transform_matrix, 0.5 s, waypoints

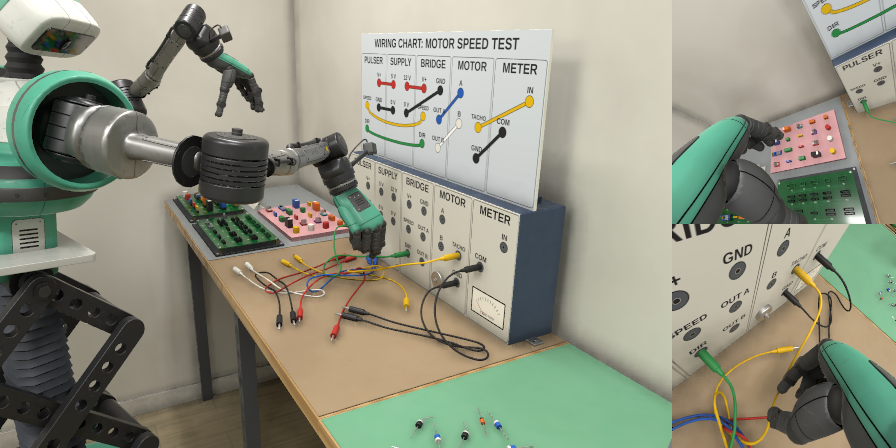R 503 -431 96, 22 23 -95, -3 -97 -25, 8, tips 15 31 124, 15 63 125, 6 44 74, -10 40 66, -21 40 60. L 489 -39 353, 0 0 -100, -100 0 0, 96, tips 15 12 123, 21 -106 124, 4 -106 125, -13 -107 122, -28 -104 102. Base. Camera -320 -1164 510, 67 67 -31, 70 -71 -1
right matrix: 0.975 -0.032 0.218 0.503 -0.084 -0.969 0.233 -0.431 0.204 -0.246 -0.948 0.096; gripper: 0.008; thumb: 0.015 0.031 0.124; index: 0.015 0.063 0.125; middle: 0.006 0.044 0.074; ring: -0.010 0.040 0.066; little: -0.021 0.040 0.060
left matrix: 0.000 -1.000 0.001 0.489 -1.000 0.000 -0.004 -0.039 0.004 -0.001 -1.000 0.353; gripper: 0.096; thumb: 0.015 0.012 0.123; index: 0.021 -0.106 0.124; middle: 0.004 -0.106 0.125; ring: -0.013 -0.107 0.122; little: -0.028 -0.104 0.102
base: 0.000 0.000 0.000

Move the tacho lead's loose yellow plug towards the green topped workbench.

right matrix: 0.914 0.395 0.091 0.444 0.384 -0.916 0.115 -0.483 0.129 -0.070 -0.989 0.067; thumb: 0.015 0.030 0.124; middle: 0.006 0.043 0.074; ring: -0.010 0.041 0.066
left matrix: 0.000 -1.000 0.002 0.489 -1.000 0.000 -0.004 -0.039 0.004 -0.002 -1.000 0.353
